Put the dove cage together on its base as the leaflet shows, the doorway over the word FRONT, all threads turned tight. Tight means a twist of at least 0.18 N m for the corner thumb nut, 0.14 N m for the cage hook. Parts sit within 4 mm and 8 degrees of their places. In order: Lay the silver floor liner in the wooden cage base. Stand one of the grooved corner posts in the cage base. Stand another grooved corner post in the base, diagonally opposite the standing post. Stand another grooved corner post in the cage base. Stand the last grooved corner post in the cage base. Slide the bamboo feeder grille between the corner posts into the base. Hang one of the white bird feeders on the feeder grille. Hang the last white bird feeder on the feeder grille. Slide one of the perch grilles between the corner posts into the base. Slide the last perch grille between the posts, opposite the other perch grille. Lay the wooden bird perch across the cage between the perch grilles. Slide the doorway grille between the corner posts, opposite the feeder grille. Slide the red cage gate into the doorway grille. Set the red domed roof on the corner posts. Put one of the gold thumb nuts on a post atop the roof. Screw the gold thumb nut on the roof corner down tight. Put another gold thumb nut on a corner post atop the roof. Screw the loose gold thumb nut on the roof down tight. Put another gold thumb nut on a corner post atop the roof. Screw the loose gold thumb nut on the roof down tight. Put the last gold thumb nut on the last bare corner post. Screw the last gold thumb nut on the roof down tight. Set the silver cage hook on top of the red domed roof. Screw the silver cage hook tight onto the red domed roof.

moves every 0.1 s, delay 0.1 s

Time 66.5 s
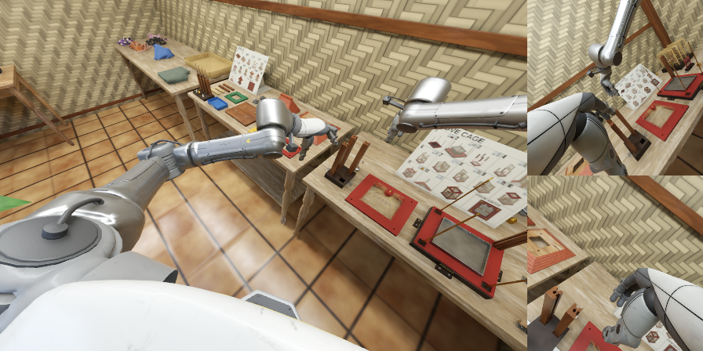C550 R624610389499600500567500574044t514521634i525581635m506581636r489581631e621527286 L545602358532594513413534465104t509510633i525388635m506387635r489387631e424593334

R476515515500506499500
R489520506500503500500
R497519500
R501511498
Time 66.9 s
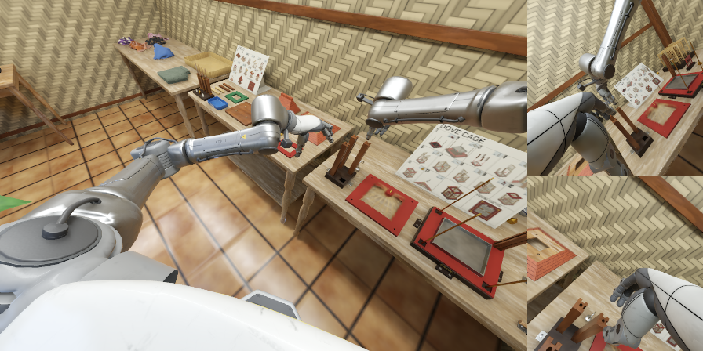C550 R613615397500600499574501567044t514521634i525581635m506581636r489581631e610533295 L543602360532594513413534465104t509510633i525388635m506387635r489387631e423592334

hold
hold
hold
hold
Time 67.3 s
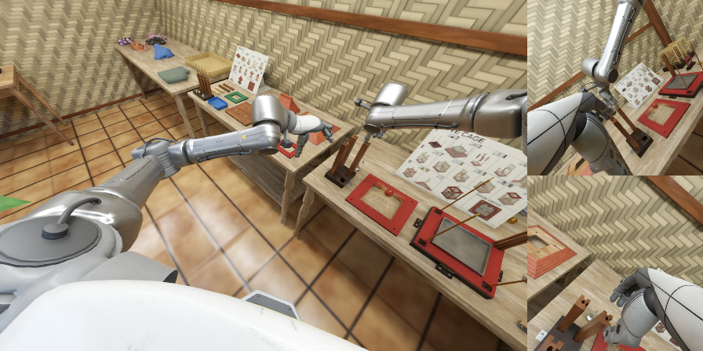C550 R613618397500600500574500567044t514521634i525581635m506581636r489581631e610535296 L543602360532594513413534465104t509510633i525388635m506387635r489387631e422592334

hold
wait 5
R501500498 L501499498
R502500498
R501499498
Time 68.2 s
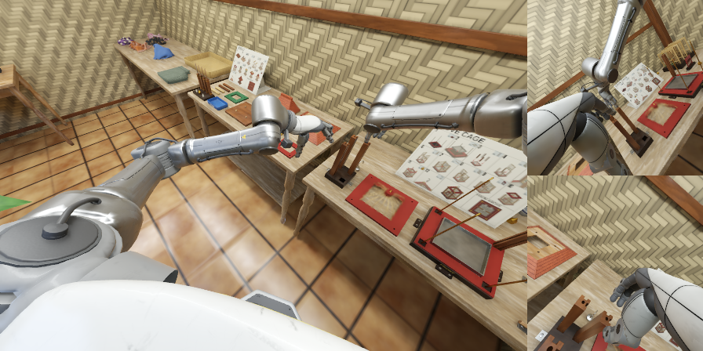C550 R613619397500600500574500567044t514521634i525581635m506581636r489581631e610535296 L543602360532594513413534465104t509510633i525388635m506387635r489387631e422592334

hold
hold
R500507498
R501515497501501499500
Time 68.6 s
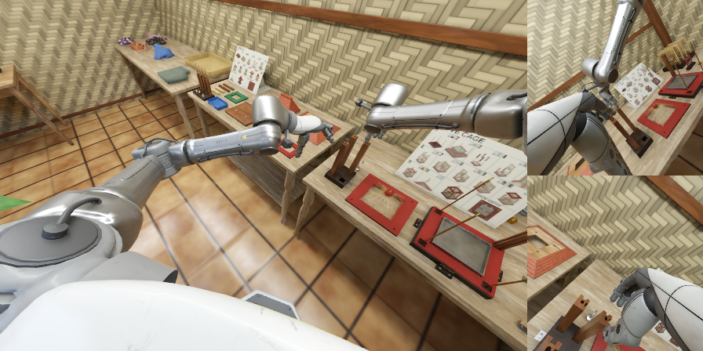C550 R614619397500600500574500567044t514521634i525581635m506581636r489581631e610535296 L544602360532594513413534465104t509510633i525388635m506387635r489387631e423592334

R501519498
R500519498
R499516498e493513506
R500512498 L500499498
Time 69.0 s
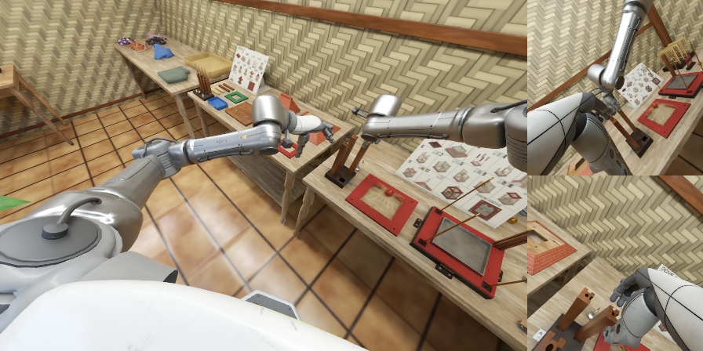C550 R614627397501600500574499567044t514521634i525581635m506581636r489581631e610540296 L543602360532594513413534465104t509510633i525388635m506387635r489387631e422592334

R500505498
hold
hold
Rt501508500i500493500m500493500
R499499499t502515501i501494501m501493502
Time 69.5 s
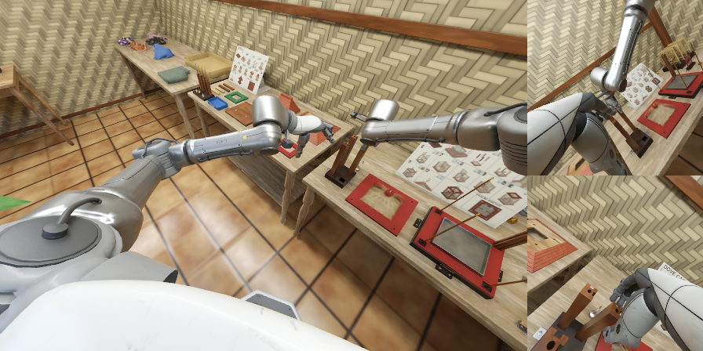C550 R614630396501600500574499567044t514521634i525581635m506581636r489581631e609542297 L544602360532594513413534465104t509510633i525388635m506387635r489387631e423592334

Rt502515500i501494501m501493501
Rt502512500i500494501m500492500
Ri499492499m499490498
Rt501508499i499491499m499490498
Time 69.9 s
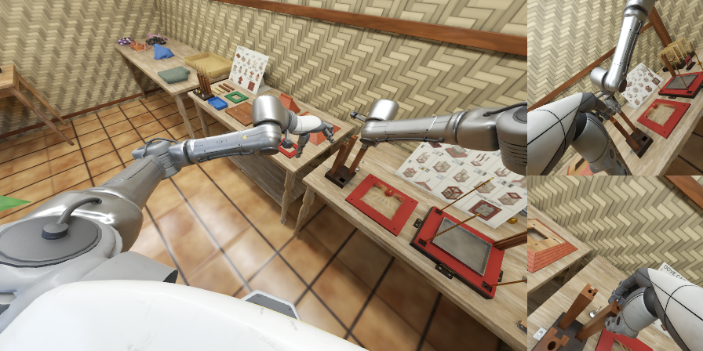C550 R614630397501600500574499567022t516535635i526573637m507573637r489581631e609542297 L544602360532594513413534465104t509510633i525388635m506387635r489387631e423592334

Rt502513497i499489498m500489497
Rt503515496i499489498m500490496
Rt503516496i499489497m500490496
Rt503518496
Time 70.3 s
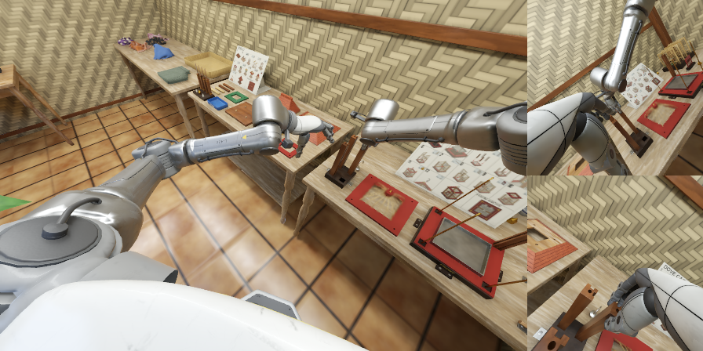C550 R614630397501600500574499567019t515533636i526568637m507568637r489581631e609542297 L544602360532594513413534465104t509510633i525388635m506387635r489387631e423592334

Rt504519495
hold
R500497498 L501499498
R500488499 L508499491500501500500
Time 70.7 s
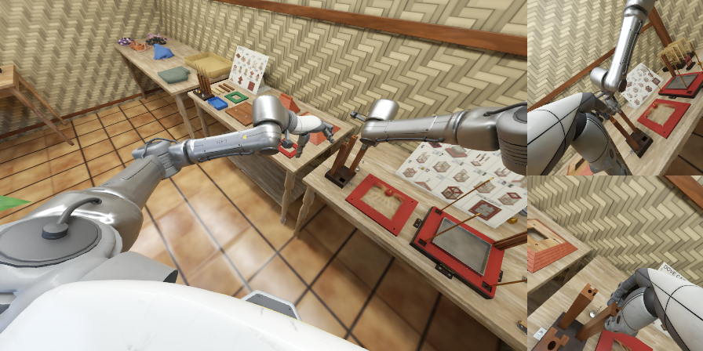C550 R614630397501600500574499567019t515533636i526568637m507568637r489581631e609542297 L544602360532594513413534465104t509510633i525388635m506387635r489387631e423592334

R500476498 L516500481500503500500
R502464494 L525500471500505500500
R505458489e508473490 L532500464500506500500
R510459478500500501500e515469484 L537499460500507500500
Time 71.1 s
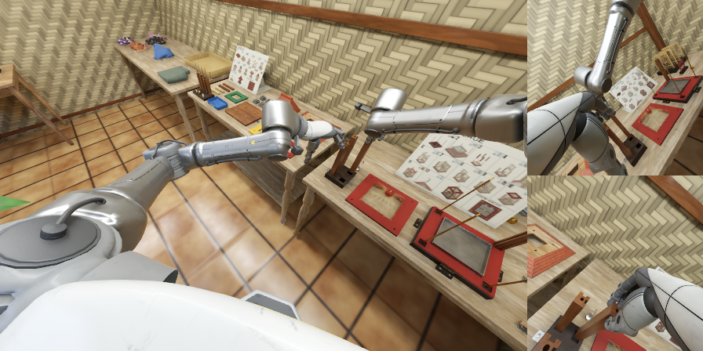C550 R615618395501600501574499567019t515533636i526568637m507568637r489581631e611536295 L552602351532594511411534469104t509510633i525388635m506387635r489387631e429594334

R515464468 L537500459500508500500
R520467461499500502500 L538500459500508500500
R521469459 L537500460500507500500
R521470459 L535500462500507500500
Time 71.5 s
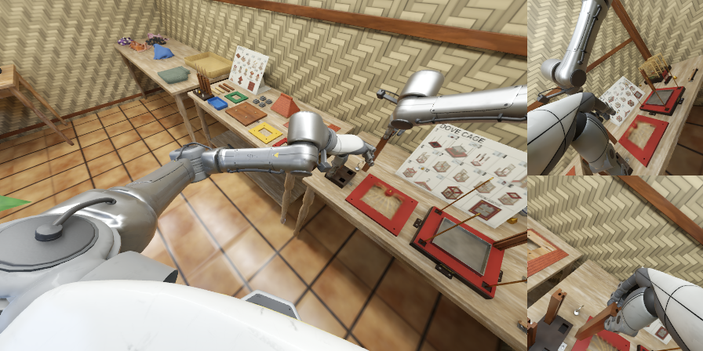C550 R621603382499600501574500567019t515533636i526568637m507568637r489581631e621522283 L569602334533594507408534480104t509510633i525388635m506387635r489387631e445596335

R520470459499500501500e521477463 L531500465500506499500
R519470459499500502500 L524500472500505499500
R519470459 L516500481500504499500
R519469459499500501500 L507499490
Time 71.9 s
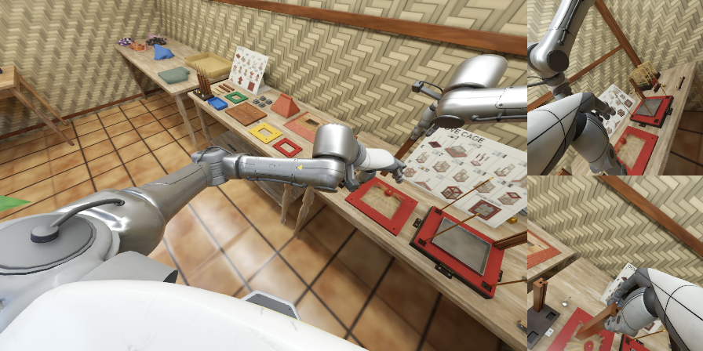C550 R630591365497600501574501567019t515533636i526568637m507568637r489581631e632512266 L581603321533594504407534488104t509510633i525388635m506387635r489387631e460598334

R519469458499500501500 L501498497
R519469459499500502500
R519469459e510490458
R520469459
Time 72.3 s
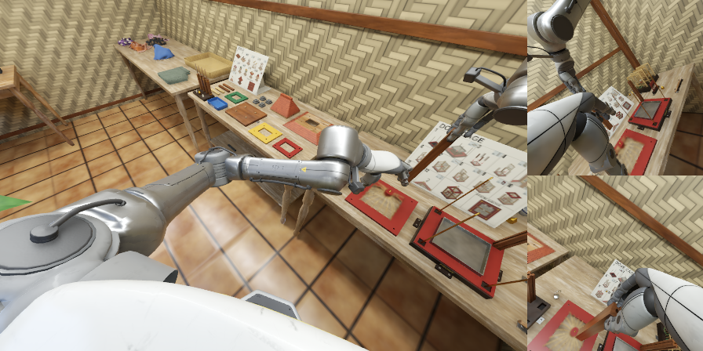C550 R639578347496600502574502567019t515533636i526568637m507568637r489581631e640506245 L583603319534594504407534488104t509510633i525388635m506387635r489387631e462598333

R520469459499500501500
R519470459
R519470459499500501500
R519469459498500502500
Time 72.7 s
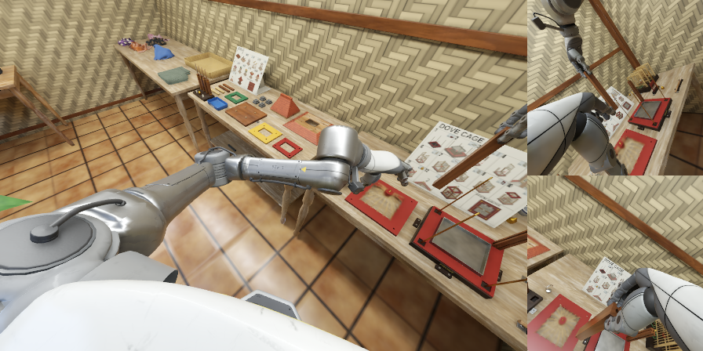C550 R648565330494600502574503567019t515533636i526568637m507568637r489581631e644505225 L583603319534594504407534488104t509510633i525388635m506387635r489387631e462598333

R520469459
R519469459499500501500
R518473461
R513490470499500501500
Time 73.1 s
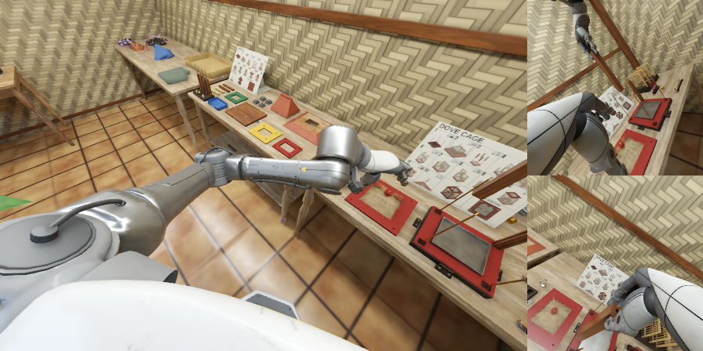C550 R657553313492600501574505567019t515533636i526568637m507568637r489581631e645509207 L583603320534594504407534488104t509510633i525388635m506387635r489387631e462598333

R508507481
R504518491
R500519497
R498511499
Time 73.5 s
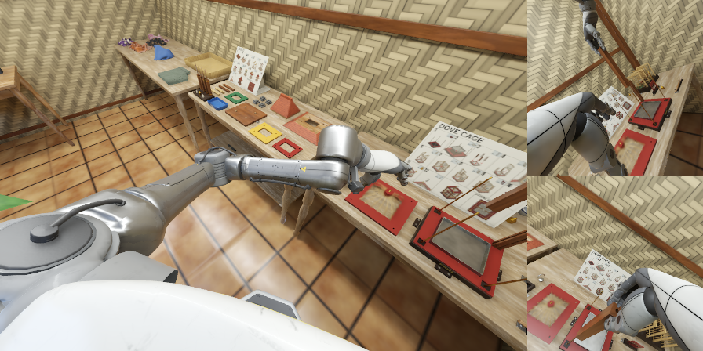C550 R660556306492600500574506567019t515533636i526568637m507568637r489581631e645513199 L583603320534594504407534488104t509510633i525388635m506387635r489387631e462598334

hold
L498499498
hold
hold
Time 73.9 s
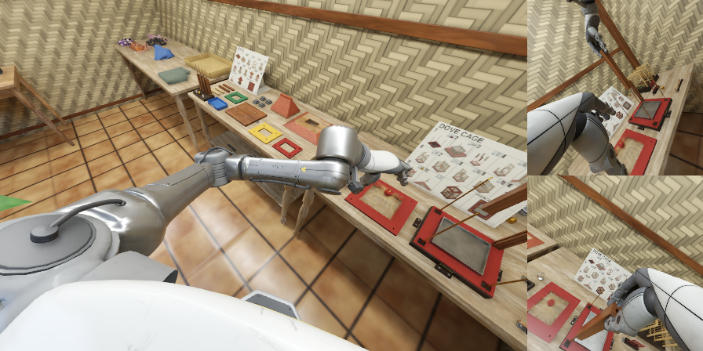C550 R660558306492600500574506567019t515533636i526568637m507568637r489581631e646514198 L583603320534594504407534488104t509510633i525388635m506387635r489387631e462598333

hold
hold
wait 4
R498498500 L497499500
hold
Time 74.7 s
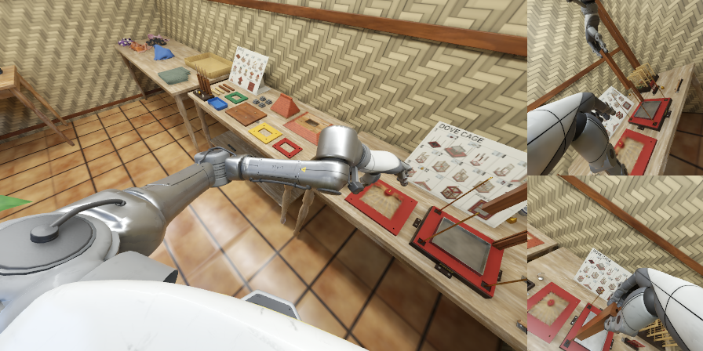C550 R660558306492600500574506567019t515533636i526568637m507568637r489581631e646514198 L583603320534594504407534488104t509510633i525388635m506387635r489387631e462598333

hold
hold
R496500499
R495502499
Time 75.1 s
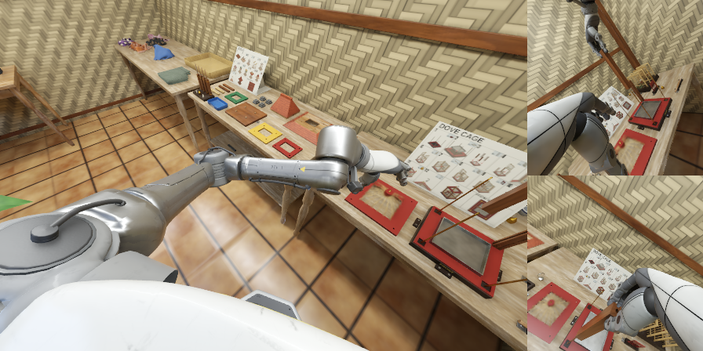C550 R660559306492600500574506567019t515533636i526568637m507568637r489581631e646514198 L582603320534594504407534488104t509510633i525388635m506387635r489387631e462598333

R496503499
R497502499
R497501499
hold
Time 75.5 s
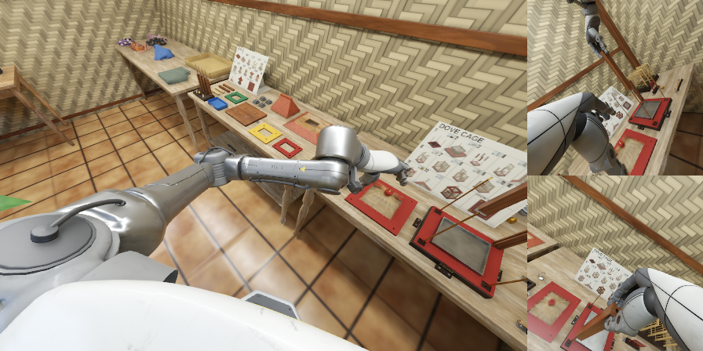C550 R659560306492600500574506567019t515533636i526568637m507568637r489581631e646514198 L582603320534594504407534488104t509510633i525388635m506387635r489387631e462598333

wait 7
R498499499
R499502499
R499504499
R498504499
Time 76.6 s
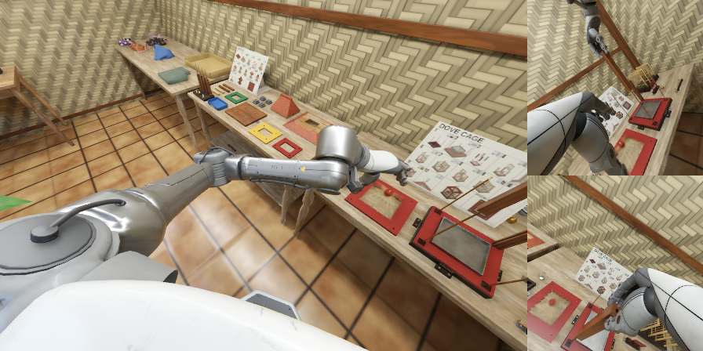C550 R659561306492600500574506567019t515533636i526568637m507568637r489581631e646514198 L582603320534594504407534488104t509510633i525388635m506387635r489387631e462598334

R498503499
R498503499
R499504499
R499504499
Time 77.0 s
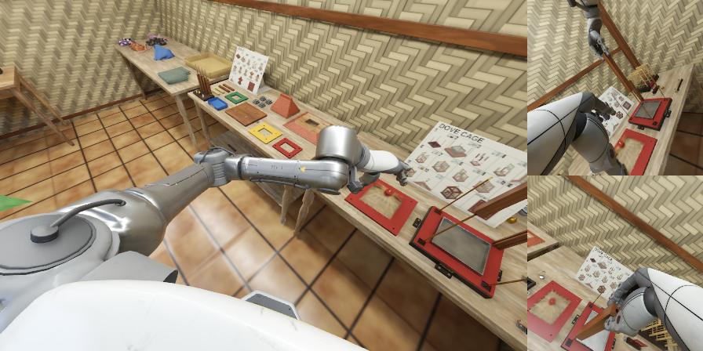C550 R659563306492600500574506567019t515533636i526568637m507568637r489581631e646514198 L582603320534594504407534488104t509510633i525388635m506387635r489387631e462598333

R498504499
R498504499
R498504499
R498504499
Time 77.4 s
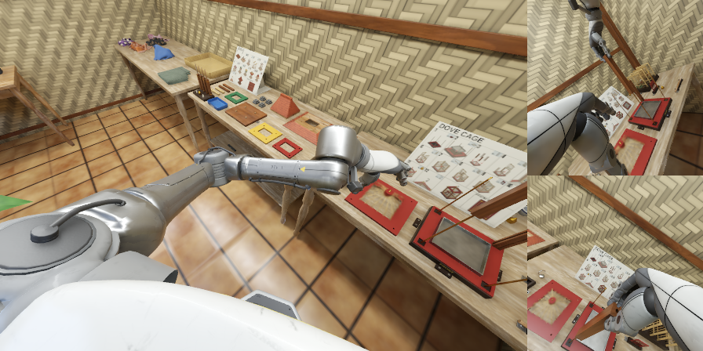C550 R659566306491600500574506567019t515533636i526568637m507568637r489581631e646515198 L582603320534594504407534488104t509510633i525388635m506387635r489387631e462598333

R499503499
hold
hold
hold
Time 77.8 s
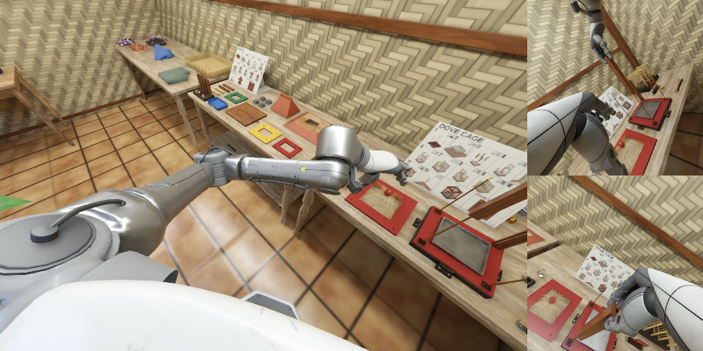C550 R659567306492600500574506567019t515533636i526568637m507568637r489581631e646515198 L582603320534594504407534488104t509510633i525388635m506387635r489387631e462598333

R494503500500500499500
R491507500500501497500
R490510500500501496500
R491511500500501496500
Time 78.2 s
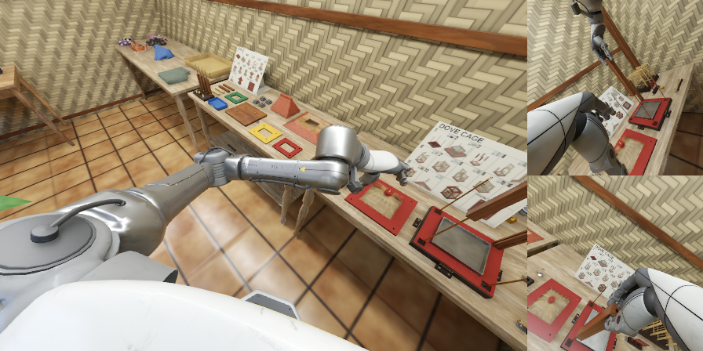C550 R657570306494600500575504566019t515533636i526568637m507568637r489581631e646515199 L582603320534594504407534488104t509510633i525388635m506387635r489387631e462598334

R493515500
R496520499499500499500
R498529499e501499508
R498538499
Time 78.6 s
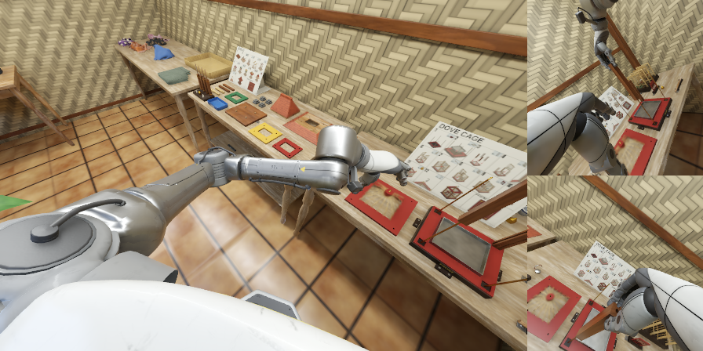C550 R656578307497600499575503566019t515533636i526568637m507568637r489581631e647516200 L582603320534594504407534488104t509510633i525388635m506387635r489387631e462598334

R498541499
R499543498
R498542499
R498543499501500500500e506513514
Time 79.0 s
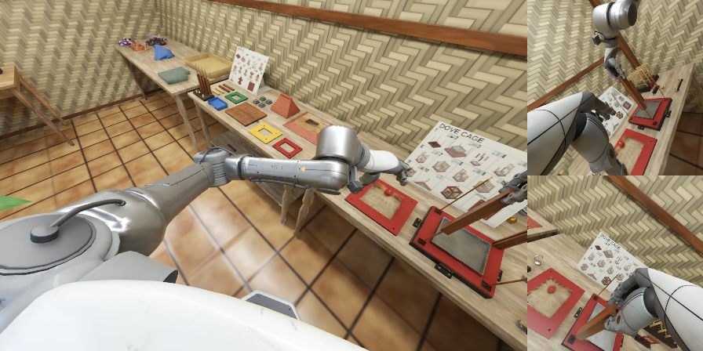C550 R656597307497600499575503566019t515533636i526568637m507568637r489581631e648517204 L582603320534594504407534488104t509510633i525388635m506387635r489387631e462598334

R498542499
R499541499
R498533499
R498524499
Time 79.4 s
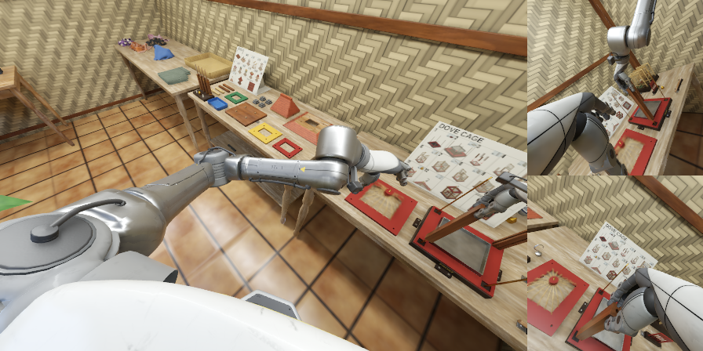C550 R655616306497600499575503566019t515533636i526568637m507568637r489581631e650522210 L582603320534594504407534488104t509510633i525388635m506387635r489387631e461598334

R498516499
R498511499
R498508500
R498507500500501500500
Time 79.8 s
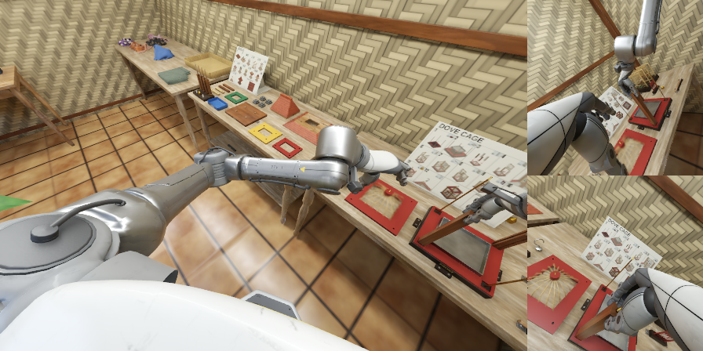C550 R655623306497600499575502566019t515533636i526568637m507568637r489581631e651525213 L582603320534594504407534488104t509510633i525388635m506387635r489387631e461598334

R498504500500507500500
R498502499500513500500
R498502499499514500500
R498502499499510500500
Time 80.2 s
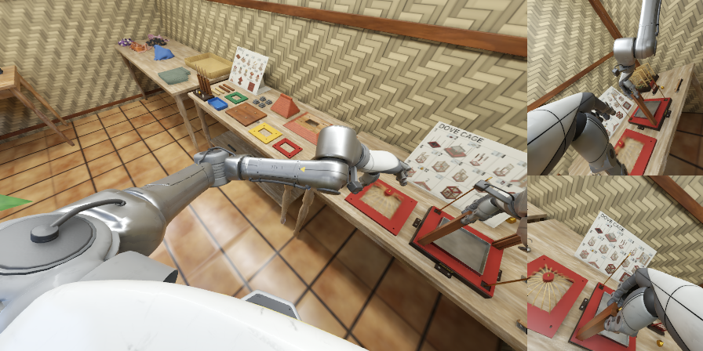C550 R656624307498600500583502556019t515533636i526567636m507568637r489581631e651526216 L582603320534594504407534488104t509510633i525388635m506387635r489387631e462598334

R498502499500499500500
R498502499500488500500
R499501499500483500500e499497494
R499501499500481500500
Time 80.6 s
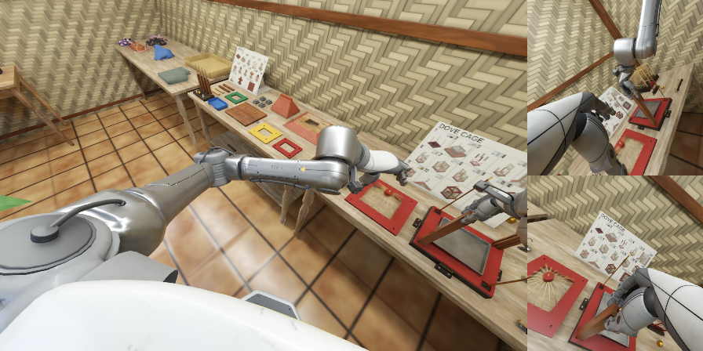C550 R656624307498600500579502561019t515533636i526567636m507568636r489581631e652527216 L582603320534594504407534488104t509510633i525388635m506387635r489387631e462598334

R498501499500481500500
R498501499501484501500
R499501499500495501500
R499501499500507500500
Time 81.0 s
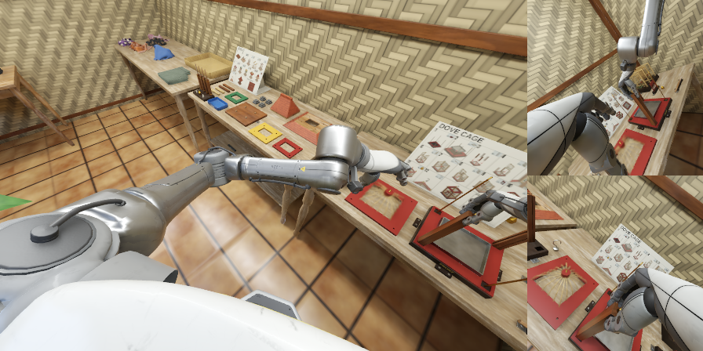C550 R656624307497600500563502578019t515533636i526567636m507568636r489581631e651525212 L582603320534594504407534488104t509510633i525388635m506387635r489387631e462598334

R498502499500513500500
R498502499500513500500
R499502499499511500500
R498503499499508500500
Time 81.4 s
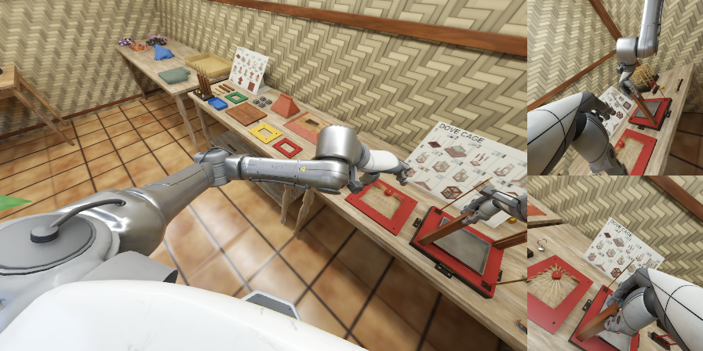C550 R656624307497600500575502566019t515533636i526567636m507568636r489581631e651526214 L582603320534594504407534488104t509510633i525388635m506387635r489387631e462598334

R498503499499502500500
R499503499500497500500
R499502498500496500500
hold
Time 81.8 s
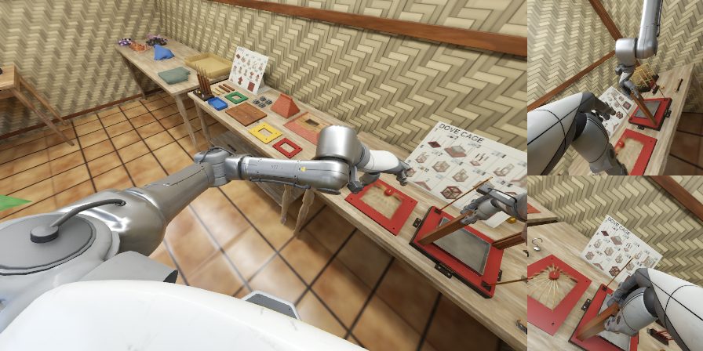C550 R656624307497600500576502565019t515533636i526567636m507568636r489581631e652526215 L582603320534594504407534488104t509510633i525388635m506387635r489387631e462598334

hold
hold
R499498499
R499495499500499500500
R499498499
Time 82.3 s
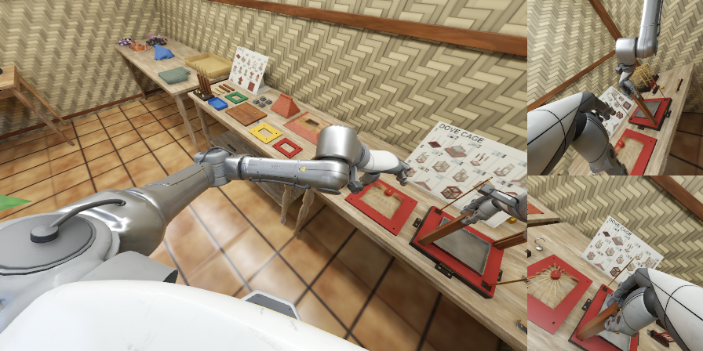C550 R656624307497600500575502566019t515533636i526567636m507568637r489581631e651526214 L582603320534594504407534488104t509510633i525388635m506387635r489387631e462598334

R498502499500499500500
R498503499500493500500
R498503498500487500500
R499503498500486500500
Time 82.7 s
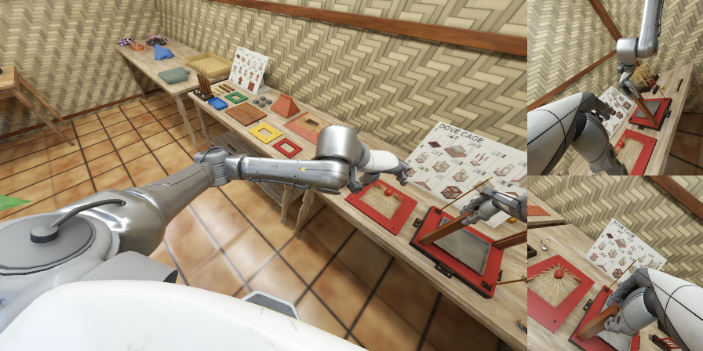C550 R656624307498600500569502572019t515533636i526567636m507568636r489581631e652526214 L582603320534594504407534488104t509510633i525388635m506387635r489387631e462598334

R499503499500490500500
R499502499500501500500
R499502499500512500500
R499502499499517500500
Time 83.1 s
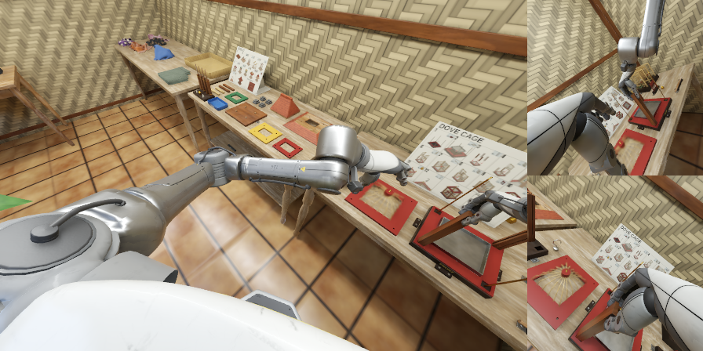C550 R656625307498600500565502576019t515533636i526567636m507568636r489581631e651526212 L582603320534594504407534488104t509510633i525388635m506387635r489387631e462598334

R499502499499519500500e500498519
R498502499499519500500
R499501499499516500500
R499499499500505500500
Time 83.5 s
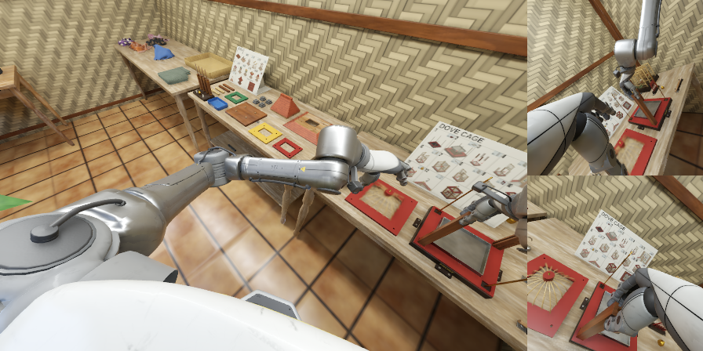C550 R656626307497600500583503556019t515533636i526567636m507568637r489581631e651526217 L582603320534594504407534488104t509510633i525388635m506387635r489387631e462598333

R498499498500494500500
R498499498500488500500
R499500499500487500500
R499500499500489500500
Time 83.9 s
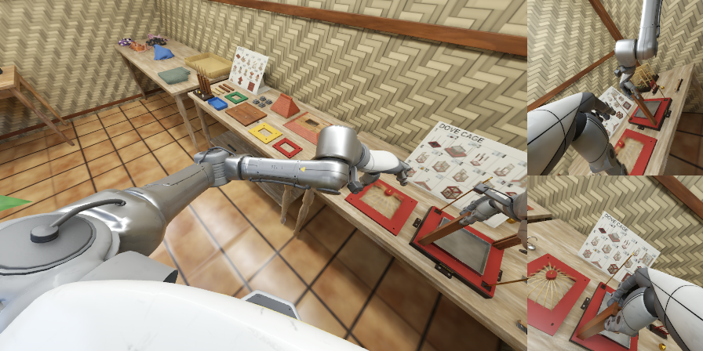C550 R655626307497600499578503563019t515533636i526567636m507568637r489581631e651526216 L582603320534594504407534488104t509510633i525388635m506387635r489387631e462598333

R498500499501492500500
R498499499501499500500
R499499499500504500500
hold
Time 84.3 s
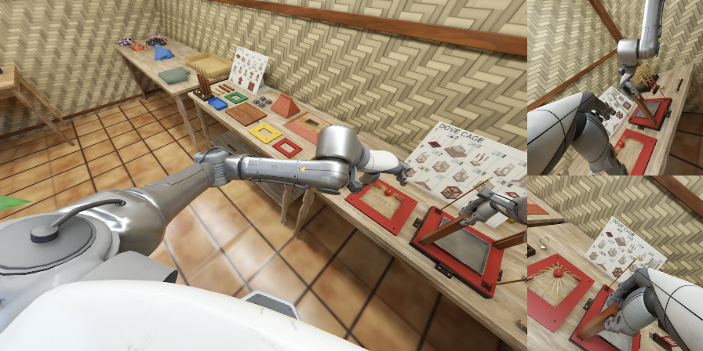C550 R655626306497600500573502568019t515533636i526567636m507568637r489581631e651527214 L582603320534594504407534488104t509510633i525388635m506387635r489387631e462598334

hold
R498499499500501500500
hold
hold
